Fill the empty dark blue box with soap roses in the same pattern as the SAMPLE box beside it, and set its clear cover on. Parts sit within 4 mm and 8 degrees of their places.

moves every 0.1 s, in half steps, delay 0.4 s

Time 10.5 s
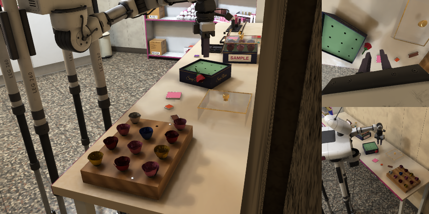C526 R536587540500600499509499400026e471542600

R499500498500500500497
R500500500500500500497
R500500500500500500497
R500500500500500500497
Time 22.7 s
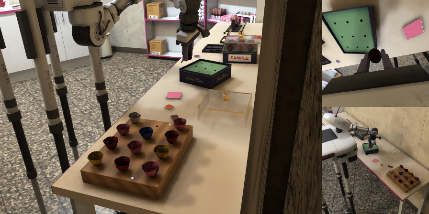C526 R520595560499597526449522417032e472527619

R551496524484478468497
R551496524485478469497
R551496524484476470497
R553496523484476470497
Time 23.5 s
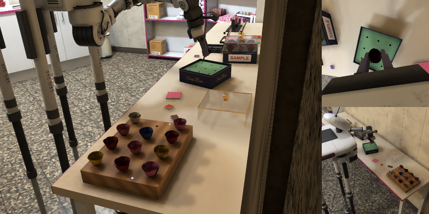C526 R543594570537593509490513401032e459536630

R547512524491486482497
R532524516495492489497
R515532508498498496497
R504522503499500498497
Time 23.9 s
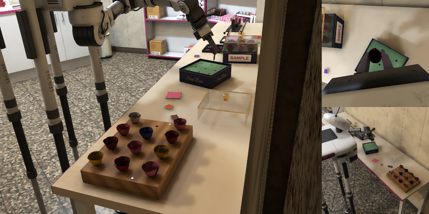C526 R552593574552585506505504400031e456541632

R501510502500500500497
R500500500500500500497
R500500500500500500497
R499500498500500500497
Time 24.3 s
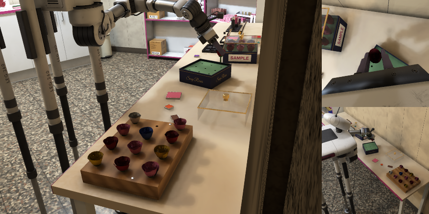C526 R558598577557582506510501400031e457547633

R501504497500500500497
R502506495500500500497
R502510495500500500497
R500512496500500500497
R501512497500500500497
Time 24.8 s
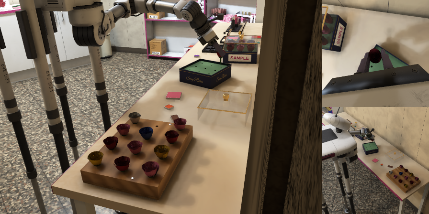C526 R558598577557582506510501400031e457547633

R499512498500500500497
R500512500
R500512500500500500497
R500510500
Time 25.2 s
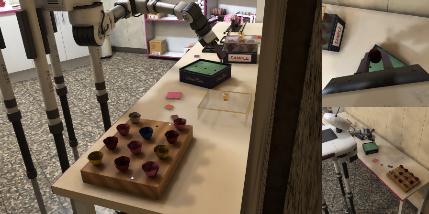C526 R558600576557582506510501400031e458547633

R500512500
R500512500
R500512500
R500512500502500499497
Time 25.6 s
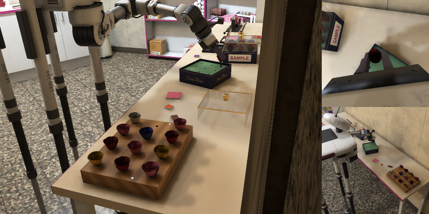C526 R558603576557582506510501400032e458549633

R500512500502500499497
R500512500500500500497e499516503
R500512500500500500497e499516503
R501512502500500500497
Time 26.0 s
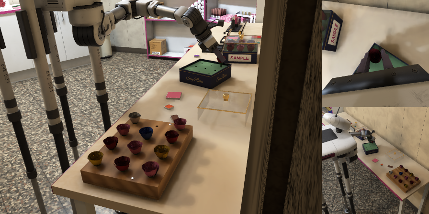C526 R558605576557582506510501400031e458550633

R500510500
R500506500500500500497
hold
hold
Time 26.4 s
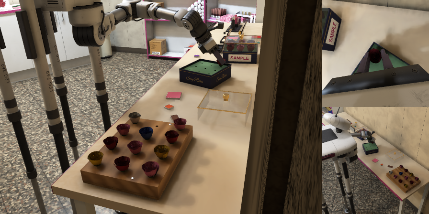C526 R558608576557582507510501400031e458553633

R500500500500500500516
hold
hold
hold
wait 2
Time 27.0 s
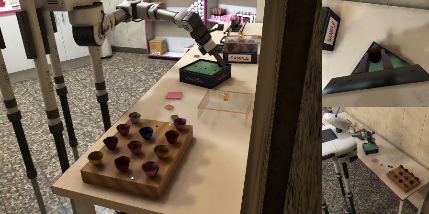C526 R558609576557582506510501400031e458553633

R500496500
R500478500
R499456498
R497438495
R493434486
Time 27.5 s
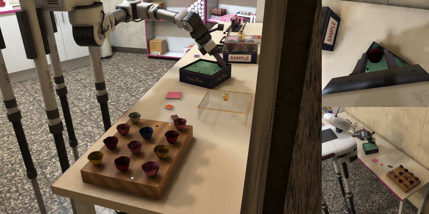C526 R558609576557582506510501400047e458553633

R485450465499500503500
R478472444499500507500
R470492419498500510500
R463498404497500512500
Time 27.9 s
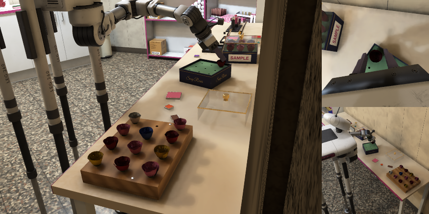C526 R558601576557582507510501400047e458548633

R458502394498500514500e565484460
R456502390499500516500e572486452
R456504388498500514500
R456502388498500514500
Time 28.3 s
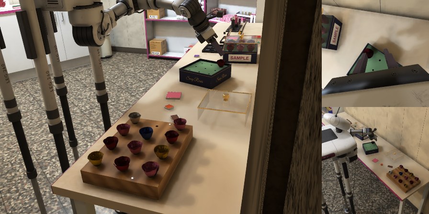C526 R554594565554584506510501400047e463542630

R454502389498502514500
R455502391498502514500
R455502391498500514500
R456502388499500516500
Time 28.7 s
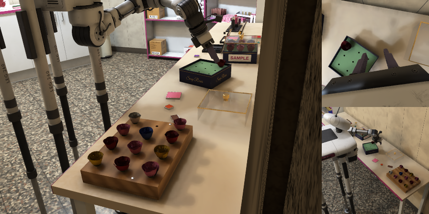C526 R545595544545589505510501401047e476539620

R456502388499500516500
R455502391496500515500e556502409
R455500391496500515500e551506407
R455500391498500514500e547508402
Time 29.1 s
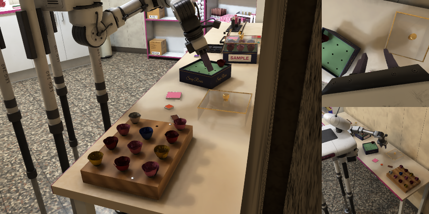C526 R536595521537593504510501400047e491536606

R454500389498502514500
R454502389498502514500
R455502391498500514500
R455502391498500514500
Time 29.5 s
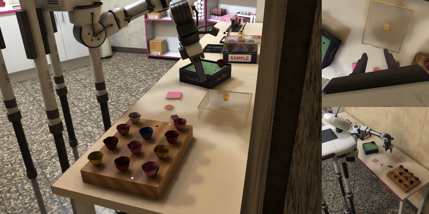C526 R527595499526596503510500401047e503535587

R456500395496500515500
R459500400496500515500
R464508415498500514500
R470518432498500514500
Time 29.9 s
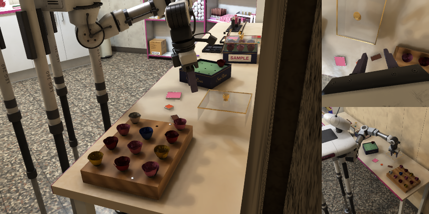C526 R518595477517599502510501400047e510536565

R482528458499500512500
R492532479497500508500
R497522495
R499508498
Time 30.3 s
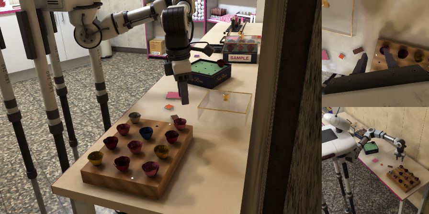C526 R509596457506600501510500400047e512539546

R500500500500500500500
hold
R500504500
R500524500
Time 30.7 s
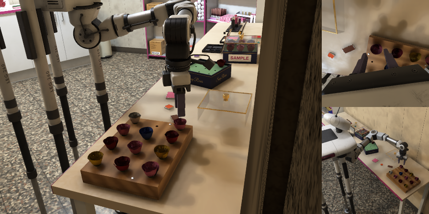C526 R507601451500600500510500400047e512543541

R499546498
R499554498
R498544496
R499526498
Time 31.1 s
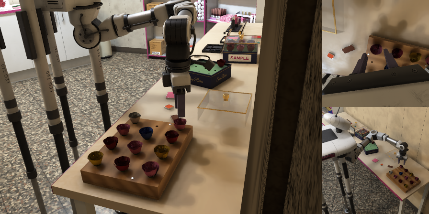C526 R507602451500600500510500400047e512543541

hold
hold
R500500500500500500497
hold
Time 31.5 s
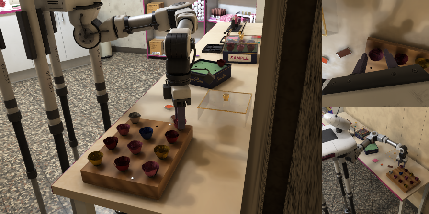C526 R506612450500600500510500400047e513548540

R500500500500500500497
hold
R500500500500500500497
hold
R500500500500500500497
hold
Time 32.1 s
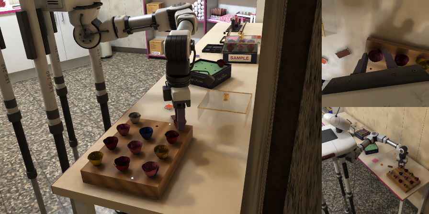C526 R506612450500600500510500400044e513549540

R500500500500500500497
hold
R500496500500500500497
R500478500500500500497
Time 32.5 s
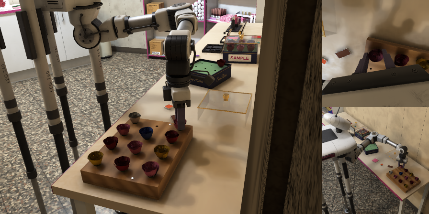C526 R506612450500600500510500400039e513549540

R500454500500500500497
R500426500500500500497
R501410506500500500497
R505408520500500500497
R513420540500500500497
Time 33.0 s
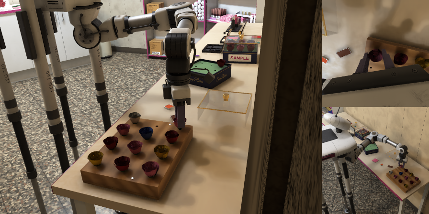C526 R506609450500600500510500400036e513548540

R520448566500500500497
R527472585500500500497
R530492601501500502497
R533498606501500502497
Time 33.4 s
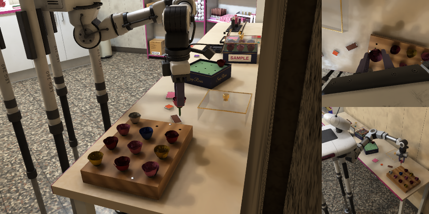C526 R508590454500600500510500400034e511538544

R535502610500500500497
R535500610500500500497
R535500610502500499497
R535500610502500499497
